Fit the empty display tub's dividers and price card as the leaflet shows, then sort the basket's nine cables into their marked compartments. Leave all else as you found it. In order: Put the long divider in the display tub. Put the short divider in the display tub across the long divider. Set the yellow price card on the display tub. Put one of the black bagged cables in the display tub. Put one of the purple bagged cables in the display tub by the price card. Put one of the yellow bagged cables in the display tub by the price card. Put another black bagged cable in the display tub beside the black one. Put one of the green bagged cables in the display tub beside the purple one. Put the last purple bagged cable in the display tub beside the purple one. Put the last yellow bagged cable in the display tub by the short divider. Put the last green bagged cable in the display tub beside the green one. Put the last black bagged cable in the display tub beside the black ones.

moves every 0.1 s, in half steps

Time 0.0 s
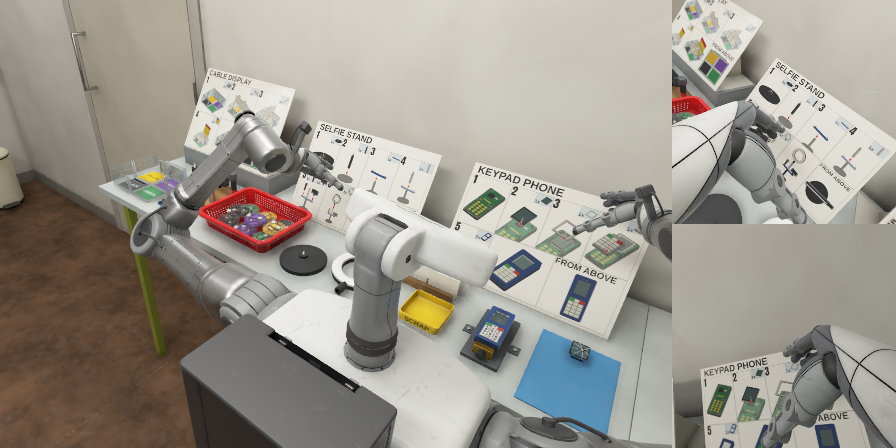C531 R637603443457556571576480562104t509490633i525612635m507613635r489613631e666637331 L506618504581556516527487405104t509510633i525388635m506387635r489387631e407643463

R500498497 L500498497
hold
Lr500511501
Lr499545493
Li501500500r499563468
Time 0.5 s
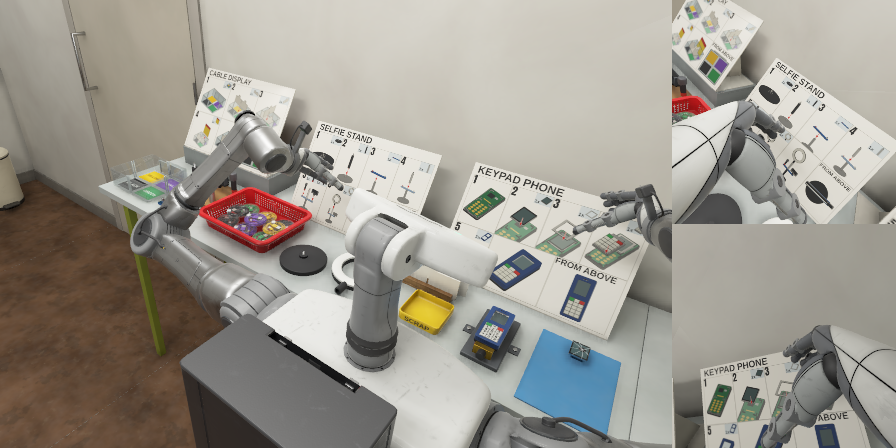C531 R637603443457556571576480562104t509490633i525612635m507613635r489613631e666637331 L506618504581556516527487405104t509510633i525388635m506387635r488420629e407643463

Lr500552443
Lr500523451
Lr501504474
hold
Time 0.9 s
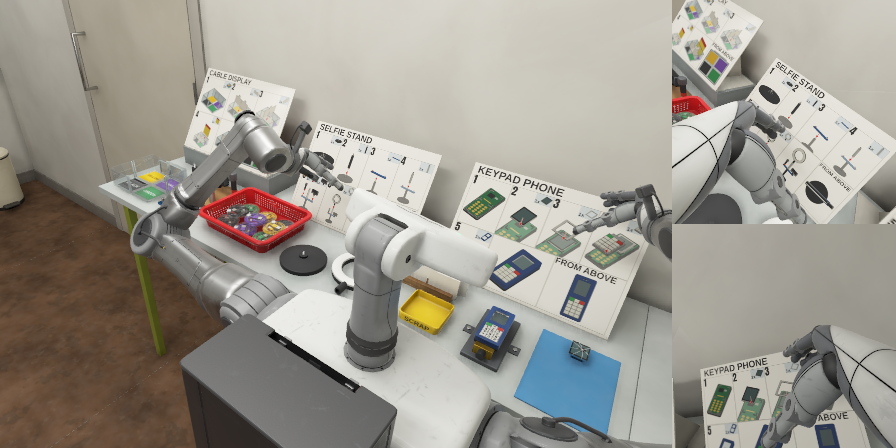C531 R637603443457556571576480562104t509490633i525612635m507613635r489613631e666637331 L506618504581556516527487405104t509510633i526388635m506387635r488457573e407643463

Lt500498501i500501500r501500498
L510506493501506501500t501494501i500504501m500504500
L528516486506516503500t501491501i500507501m500507500
L547526479509526506500t502490500i500510500m500510500
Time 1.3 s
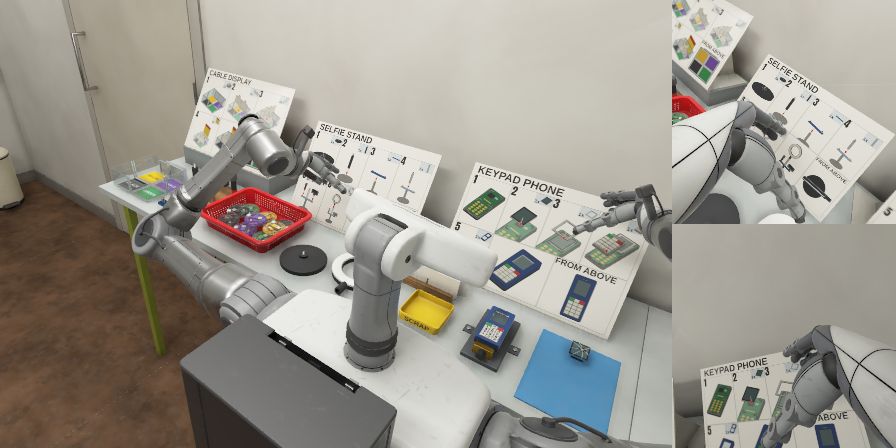C531 R637603443457556571576480562104t509490633i525612635m507613635r489613631e666637331 L510620502581557511520490403094t510504634i526394636m506393635r489457572e408644463

L559534474511532508500i500510500m500510500
L566538470511536508500i500509499m500511500
L568538469513538507500t500498499i500509500m500511500
L568538469513538507500t501495500i500510500m500511500
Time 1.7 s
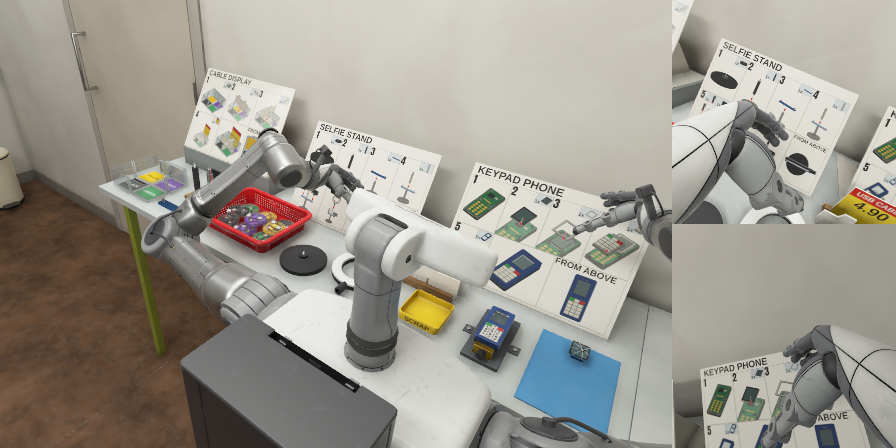C531 R637603443457556571576480562104t509490633i525612635m507613635r489613631e666637331 L524628496578562496496499400074t511497634i526407635m506407635r489457572e412647466

L568538469511538508500t501491500i500511500m500510500e538526527
L566538470511538508500t502490500i500511500m500510500e543526528
L569538470513538507500t502489500i500511500m500511500e545526528
L569538470513538507500t502489500i500511500m500511500e548526528
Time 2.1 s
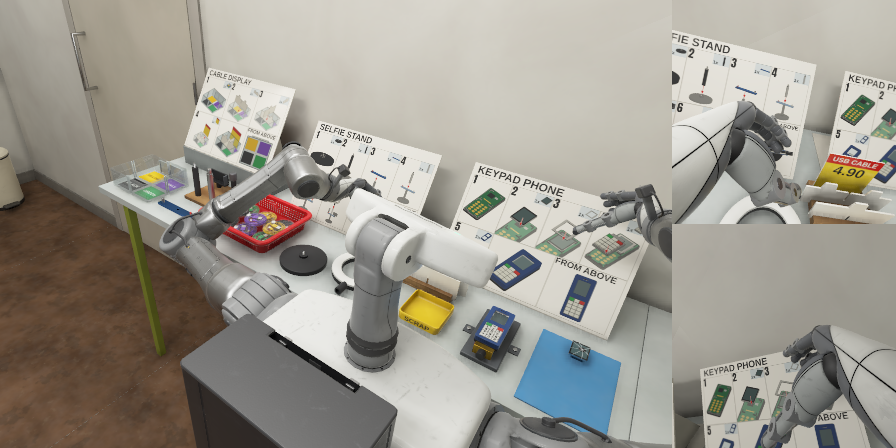C531 R637603443457556571576480562104t509490633i525612635m507613635r489613631e666637331 L538637489571568481469506405047t513484634i526421636m506421635r489457572e420651471

L568538469511536508500t502490500i500511500m500511500e557528531
L562534472510534507500t502490500i500510500m500511500
L555528476509530506500t502490500i500506500m500505500
L537518483506520503500t502490500i500504500m500504500
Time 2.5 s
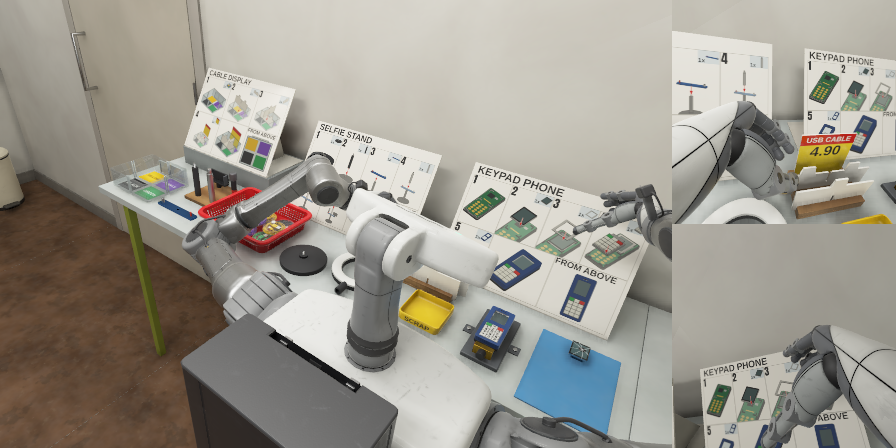C531 R637603443457556571576480562104t509490633i525612635m507613635r489613631e666637331 L550644484561573471448510415023t515472634i526432636m506432635r489457572e430656477

L516508490504510501500t500499499i500503499m500503499
Lt500490497i499508498m500508497r500499498
Lt500499500i499500500m500501500r500499500
Lt500499501i500498501
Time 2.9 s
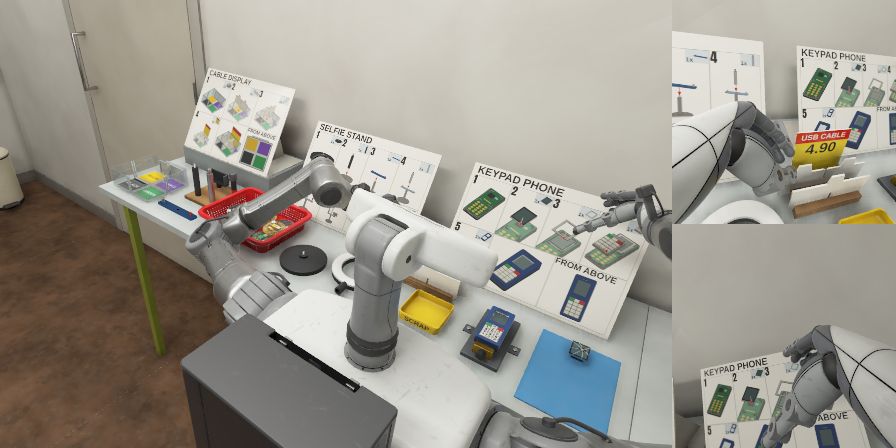C531 R637603443457556571576480562104t509490633i525612635m507613635r489613631e666637331 L551645483560574470446511416013t516466633i525436635m506436634r489456571e432657478

Lt500501502r500500501
L500498497t500496499i500502499m500502499
Lt501486496i499507497m500506497r500500497
Lt500499500i500499500m500499500r500501500
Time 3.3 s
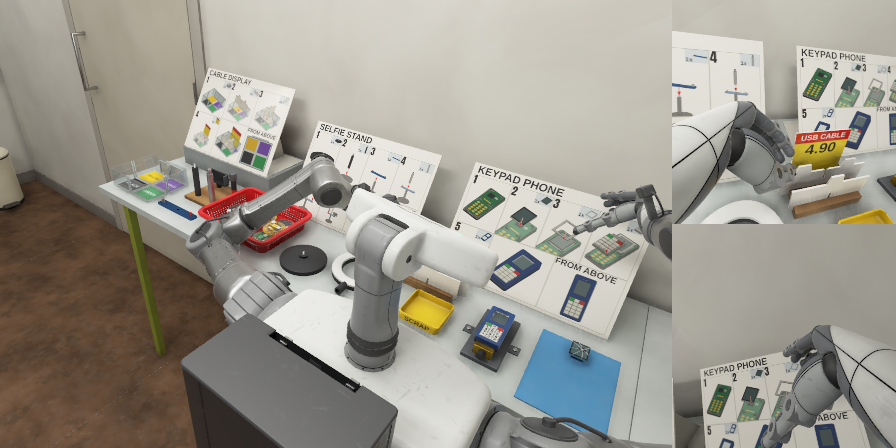C531 R637603443457556571576480562104t509490633i525612635m507613635r489613631e666637331 L551645483560574470446511416004t517459632i525439634m506439633r489456570e432657478

hold
hold
hold
Le486470500
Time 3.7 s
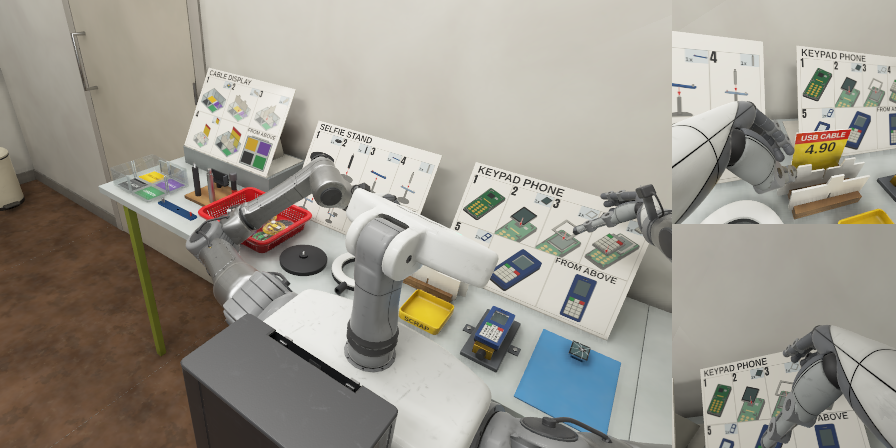C531 R637603443457556571576480562104t509490633i525612635m507613635r489613631e666637331 L551645483560574470446511416014t516464634i525434635m506434635r489457571e432657478

Le466442497
Le465428496
Le469432494
Le479454496
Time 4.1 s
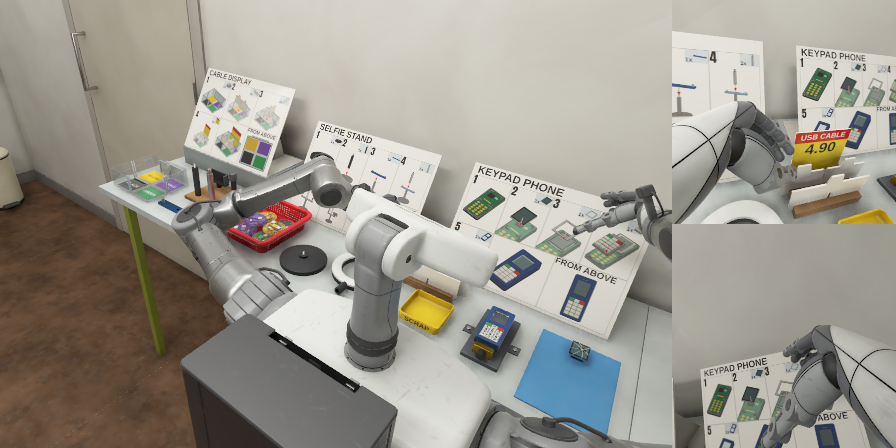C531 R637603443457556571576480562104t509490633i525612635m507613635r489613631e666637331 L551645483560574470446511416014t516464634i525434635m506434635r489457571e426644477

hold
L499498499
hold
hold
L514512494
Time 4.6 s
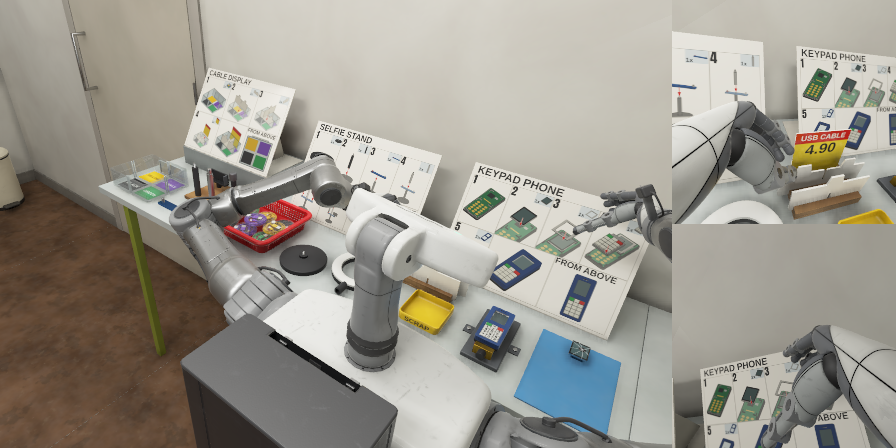C531 R637603443457556571576480562104t509490633i525612635m507613635r489613631e666637331 L551645483560574470446511416014t516464634i525434635m506434635r489457571e425641477

L532526490
L541540487499500499500
L538546487
L525544489
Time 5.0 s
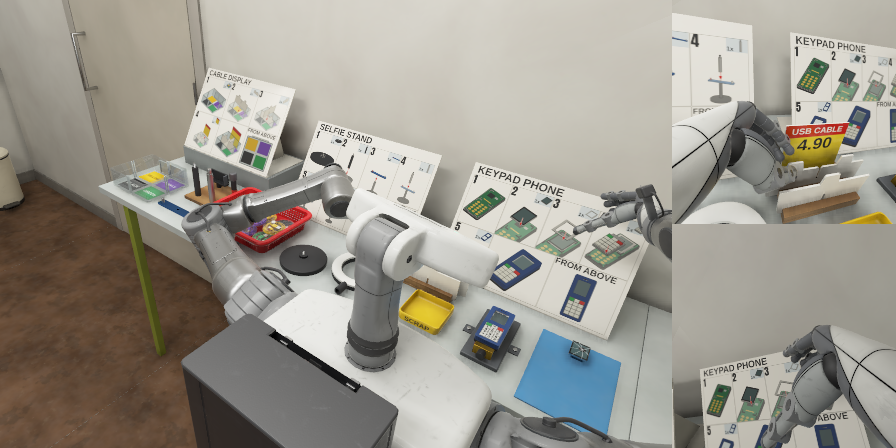C531 R637603443457556571576480562104t509490633i525612635m507613635r489613631e666637331 L558653481561573470446510416014t516464634i525434635m506434635r489457571e431647480

L514534491501500499500
L506520494
hold
hold
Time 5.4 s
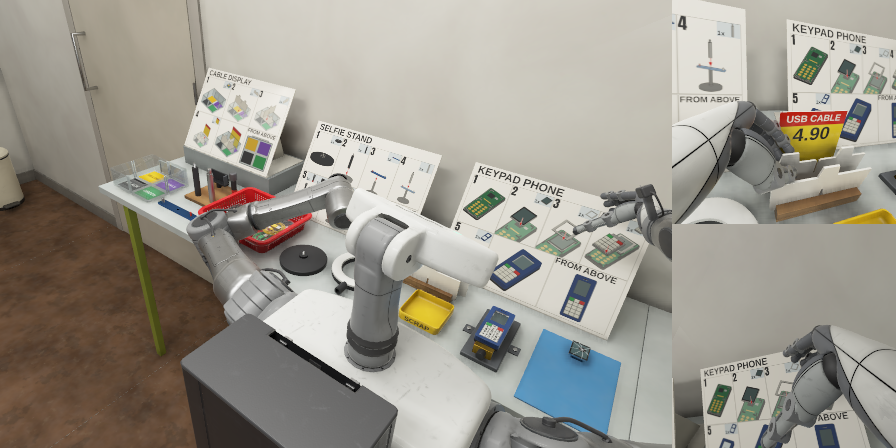C531 R637603443457556571576480562104t509490633i525612635m507613635r489613631e666637331 L560658480561573470446511417014t516464634i525434635m506434635r489457571e433650480

hold
Lt500498500i500503500m500502500
Lt501497500i500504500m500504500
Li500505500
Lt500497500i500505500m500504500
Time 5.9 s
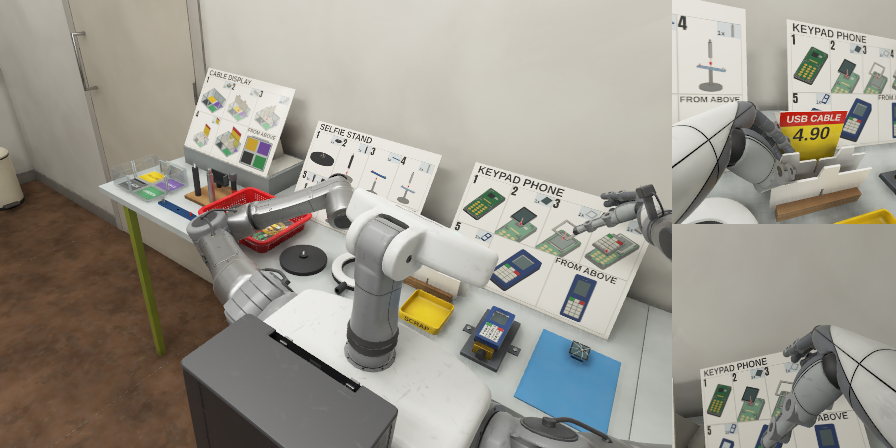C531 R637603443457556571576480562104t509490633i525612635m507613635r489613631e666637331 L560658480561573470446511416009t516462634i525437635m506437635r489457571e433650480

Lt500497500i500505500m500504500
Li500505500m500504500
Lt500497500i500504500m500504500
Lt500501500i500501499m500502500
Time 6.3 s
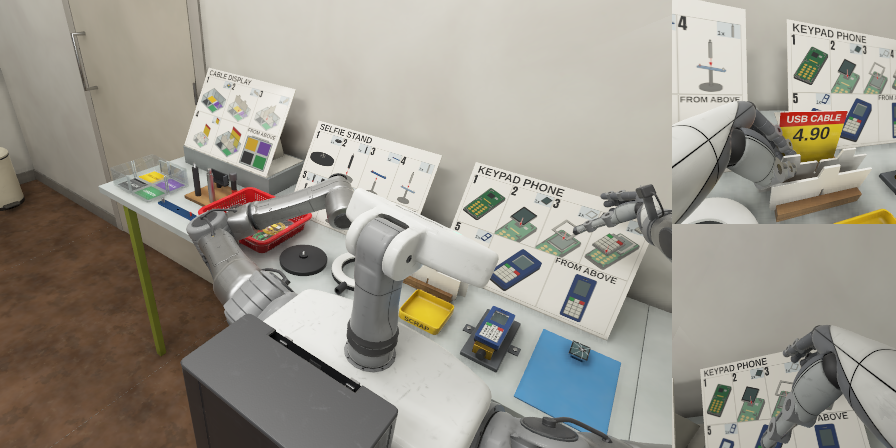C531 R637603443457556571576480562104t509490633i525612635m507613635r489613631e666637331 L560658480561573470446511416001t517460634i526443636m506442635r489457571e433650480

Lt500495498i499503498m500501499r500499499
Lt501489496i499505498m500503498r500500497
Lt501484495i498506498m500505497r500500497
Lt501486495r500500497
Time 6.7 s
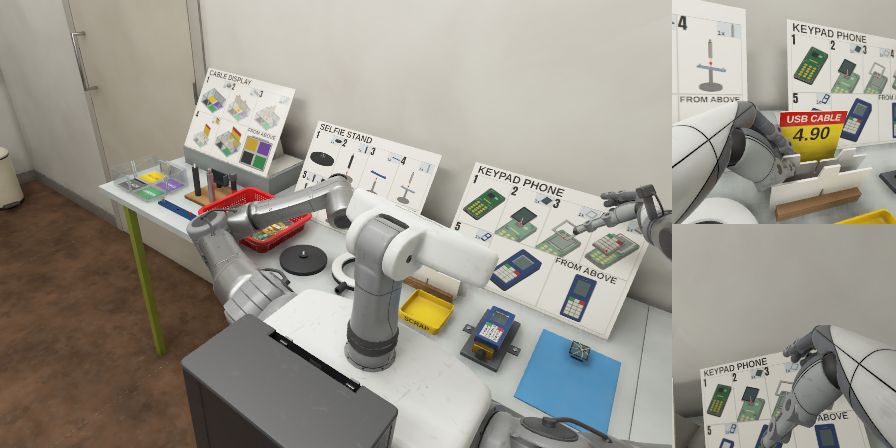C531 R637603443457556571576480562104t509490633i525612635m507613635r489613631e666637331 L560658480561573470446511416000t517458633i526443635m507443635r489457569e433650480

Lt501487495i498508497m500506497r500500497
Lt501487495r500500497
Lt501487496m499506497r500500497
Lt501487495r500499497
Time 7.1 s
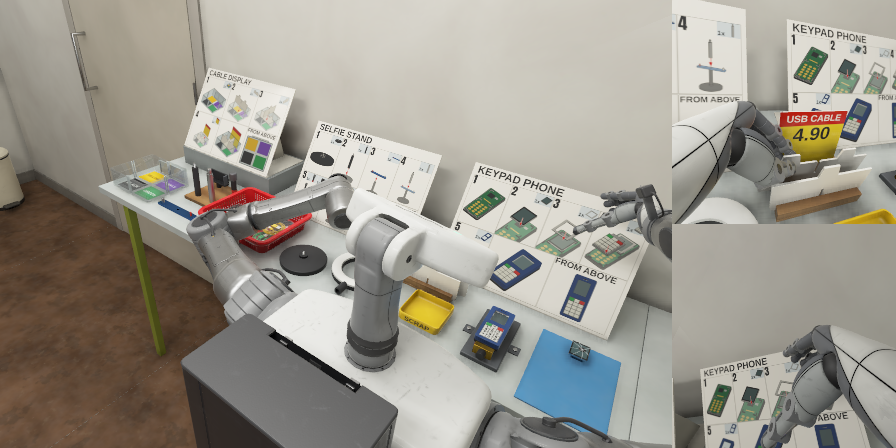C531 R637603443457556571576480562104t509490633i525612635m507613635r489613631e666637331 L560658480561573470446511416000t517458633i525444635m507443634r489457565e433650480

L497488497t501487495r500499497
L497468497t501487495r500499497
L499442499t501487495r500499498
L500416500499500501500t501487495
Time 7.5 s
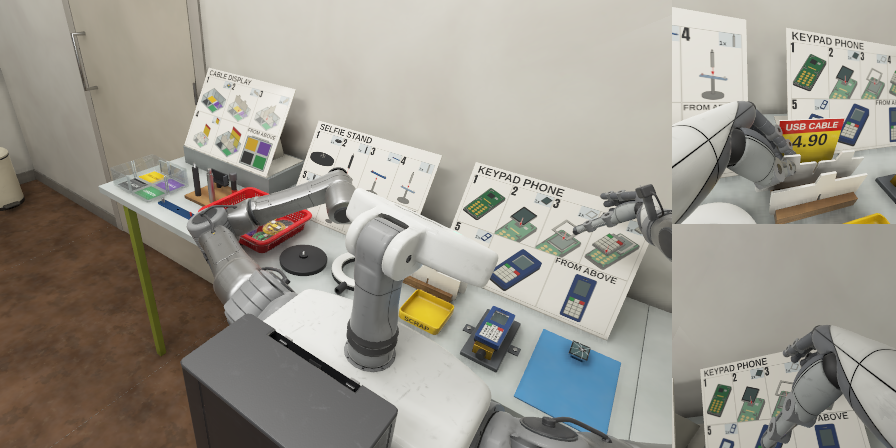C531 R637603443457556571576480562104t509490633i525612635m507613635r489613631e666637331 L560652480561573470446511416000t517458633i525444635m506443634r489455561e433647481

L497400503497500503500t501487495r500498499
L494394506t501487495
L477404520499500501500t501487495
L453422541t501487495
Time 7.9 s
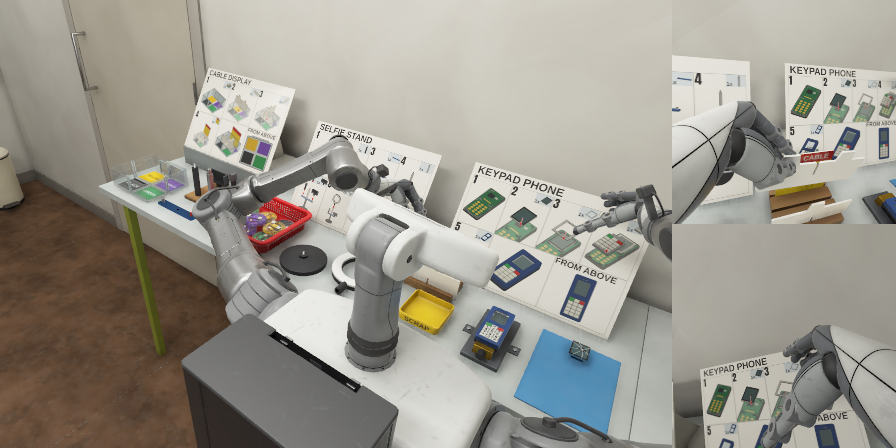C531 R638603443457556571576480562104t509490633i525612635m507613635r489613631e666637331 L558632483560574469446509416000t517458633i525444635m506443634r489453560e436636483

L435438554t501486495
L428448561t501486495m500505498
L437456555t501486495
L451466541t500487495
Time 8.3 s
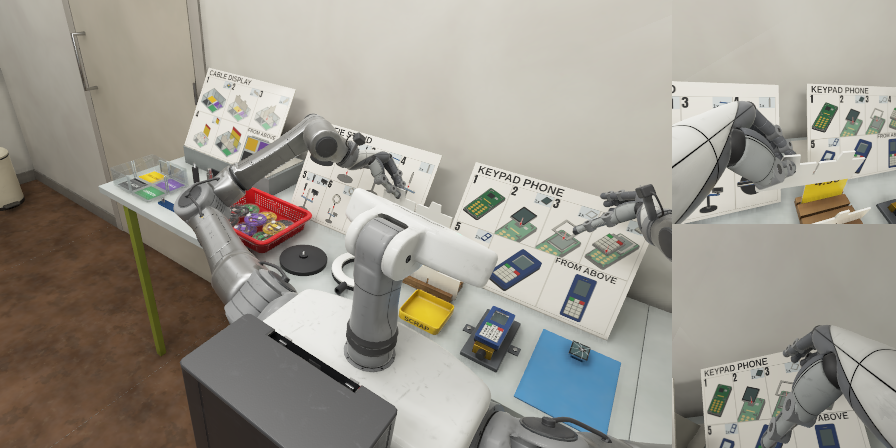C531 R637603443457556571576480562104t509490633i525612635m507613635r489613631e666637331 L546621493560574469446509416000t517458633i525444635m507443634r489453560e427632479

L470480524t500487495
L487490510t500487495
Lt500487495
Lt500487495
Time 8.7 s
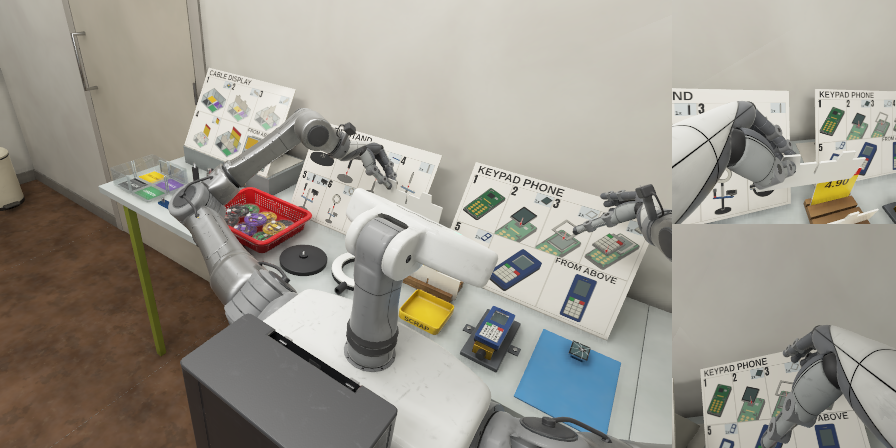C531 R637603443457556571576480562104t509490633i525612635m507613635r489613631e666637331 L541618498560574469446508416000t517458633i525444635m507443634r489453560e426631478

Lt500487495
Lt500487495
Lt500487495
L499498496t500487495
Lt500487495
Lt500487495
L500498497t500487495
Lt500487495
Lt500487495
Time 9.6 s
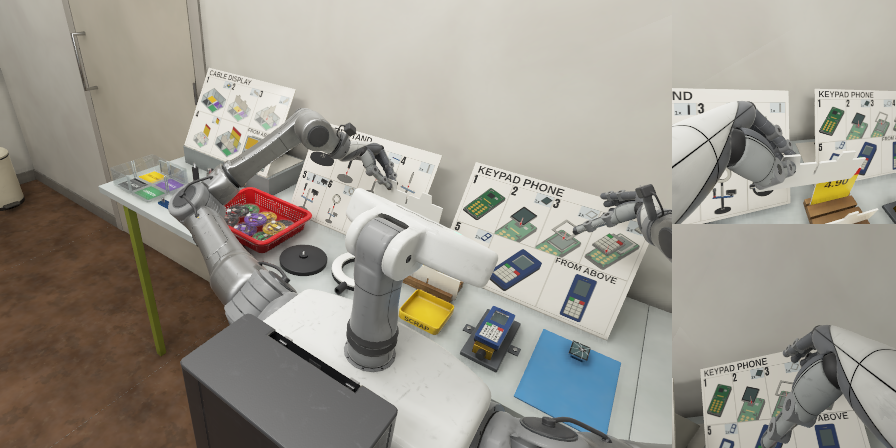C531 R637603443457556571576480562104t509490633i525612635m507613635r489613631e666637331 L541618498560574469446508416000t517458633i525444635m507443634r489453560e426631478

Lt500487495 B500503500
Lt500487495 B499507500
Lt500487495 B497513500
Lt500487495 B496518500
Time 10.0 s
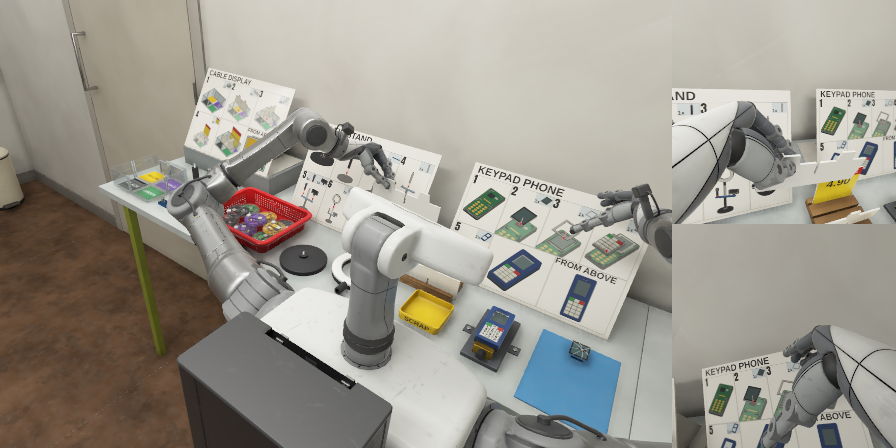C531 R636603444457556571576480562104t509490633i525612635m507613635r489613631e664637332 L540618499560574469446508416000t517458633i525444635m507443634r489453560e423631479

Lt500487495 B496524500
Lt500487495 B495529500
Lt500487495 B494534500
Lt500487496 B493539500
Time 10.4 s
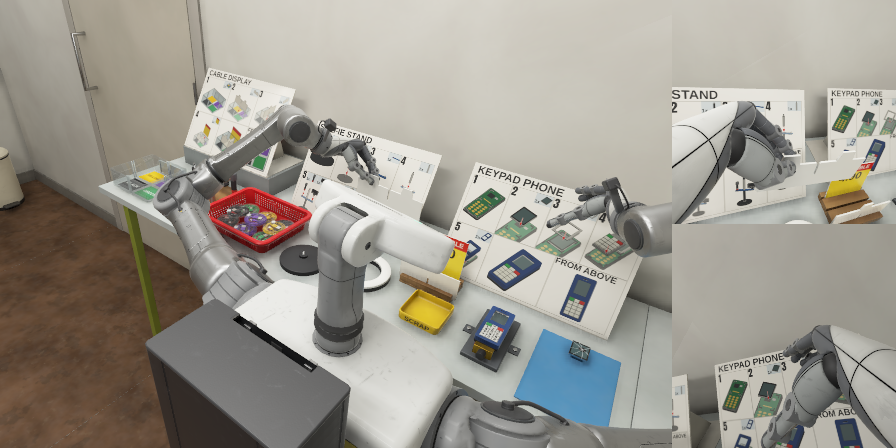C531 R625603449457556571576480562104t509490633i525612635m507613635r489613631e653637338 L529618504560574469446508416000t517458633i525444635m507443634r489453560e413631484

Lt500487496 B492544500
Lt500486495 B491548500
Lt500486495i498507497 B491552500
Lt500486495 B491556500
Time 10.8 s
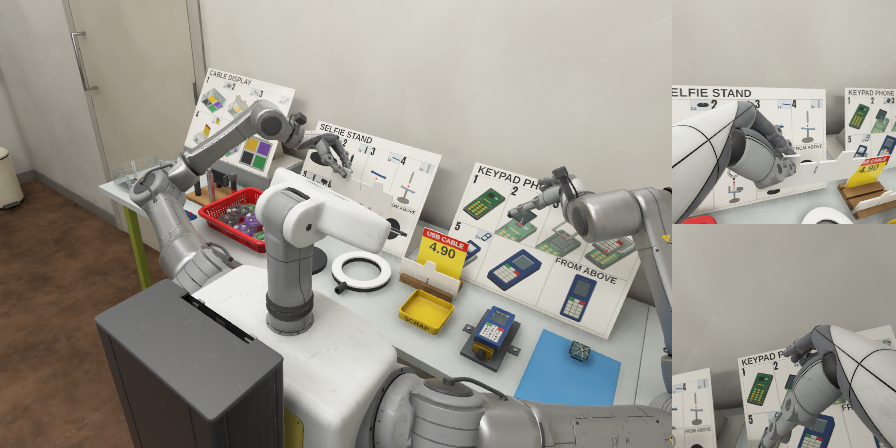C531 R607603458457556571576480562104t509490633i525612635m507613635r489613631e636637347 L511618513560574469446508416000t517458634i525444635m507443635r489453560e395631493

Lt500487495 B490560500
Lt500487495 B489563500
Lt500487495 B488566500
L497498497t500487495 B487569500
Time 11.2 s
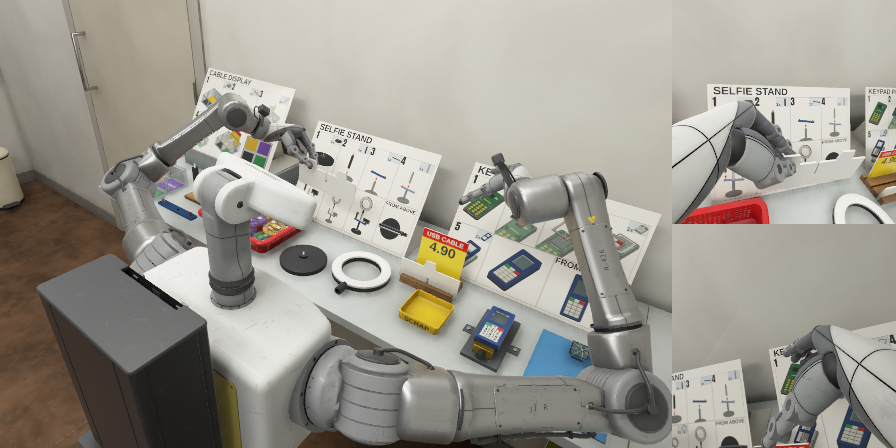C531 R584603470457556571576480562104t509490633i525612635m507613635r489613631e613637359 L488618525560574469446508416000t517458634i525444635m507443635r489453560e372631505

Lt500487495 B487572500
Lt500487495 B487573499
Lt500487495 B487575499
Lt500487495 B487576500
